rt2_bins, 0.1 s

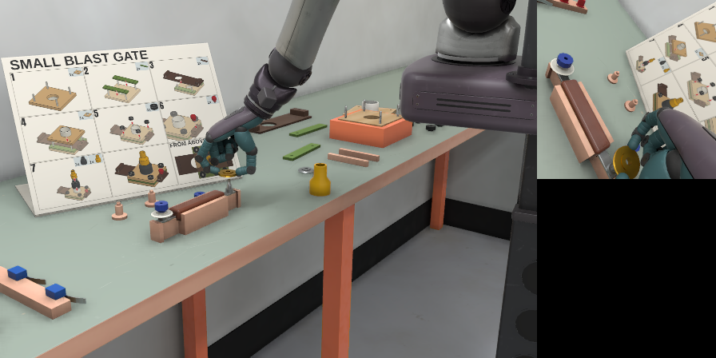R 450 185 62, 0 0 -100, 94 33 0, 17, tips 17 24 107, 17 68 107, 6 45 63, -10 42 56, -22 42 51. Base. Camera -133 1173 448, 43 -84 -32, -89 -45 0

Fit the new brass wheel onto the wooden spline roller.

0 128 128 126 128 128 128 250 128 128 128 128 128 128 128 128 128 128 128 128 128 128 128 128 128 128
